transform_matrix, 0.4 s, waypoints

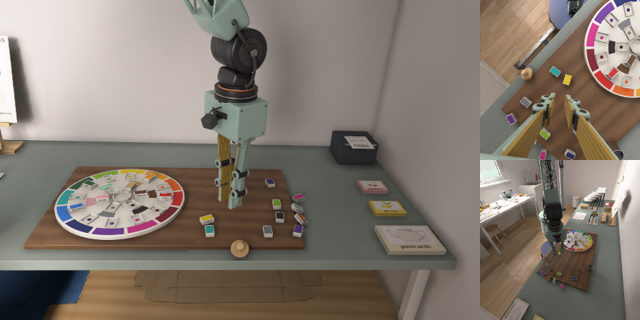R 701 -216 76, 0 1 -100, 24 97 1, 26. Base. Camera 68 -699 566, 72 53 -45, 61 -79 5
matrix: -0.970 0.245 -0.003 0.701 0.245 0.969 0.014 -0.216 0.006 0.013 -1.000 0.076; gripper: 0.026
base: 0.000 0.000 0.000

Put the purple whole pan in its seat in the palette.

matrix: -0.974 -0.227 -0.002 0.748 -0.227 0.974 0.002 -0.354 0.002 0.002 -1.000 0.072
